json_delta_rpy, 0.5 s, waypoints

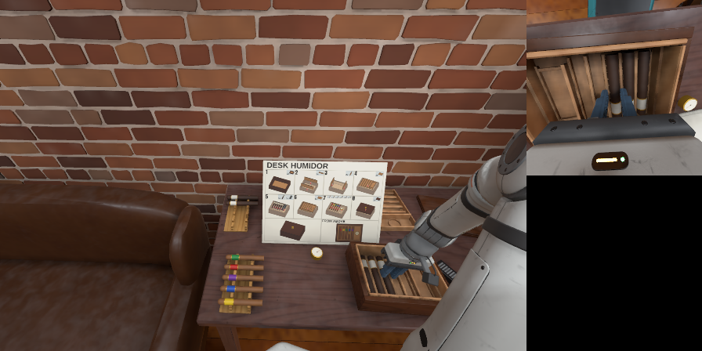R 432 -94 52, -3 13 -99, -22 97 14, 22. Base. Camera 6 175 707, 74 22 -64, 29 -96 0

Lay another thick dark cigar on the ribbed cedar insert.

{"arm": {"position": {"x": -0.8, "y": 9.8, "z": 58.8}, "rotation": {"roll": -0.4, "pitch": -0.7, "yaw": 1.5}}}
